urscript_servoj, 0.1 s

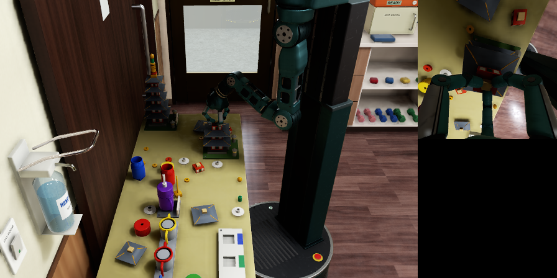R joints 66 -9 126 13 -78 161, 225 -262 866, 1 -2 -100, -70 71 -2, 17, tips 0 -17 136, 15 9 136, -14 8 136. Torso joints 716. Base. Camera 951 1019 1808, -39 -72 -57, -88 48 -1
servoj([1.1442, -0.1644, 2.2068, 0.2251, -1.3604, 2.8170])
rq_move(225)
set_thumb([0.000, -0.017, 0.136])
set_index([0.015, 0.009, 0.136])
set_middle([-0.014, 0.008, 0.136])
set_torso([0.716])
set_base([0.000, 0.000, 0.0000])

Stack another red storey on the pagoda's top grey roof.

servoj([1.1434, -0.1663, 2.1821, 0.2254, -1.3387, 2.8122])
rq_move(250)
set_thumb([0.000, 0.000, 0.122])
set_index([-0.006, -0.005, 0.118])
set_middle([0.007, -0.005, 0.116])
set_base([0.000, 0.000, -0.0002])
